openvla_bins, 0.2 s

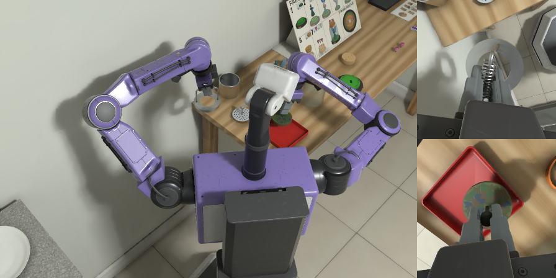R 275 -111 1657, -16 65 74, -15 -76 63, 15. L -5 -167 1530, 13 43 89, 16 88 -45, 14. Base. Camera 1302, 0 -65 -76

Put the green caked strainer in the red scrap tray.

129 132 126 128 126 126 0 128 128 128 128 128 128 0 128 128 128
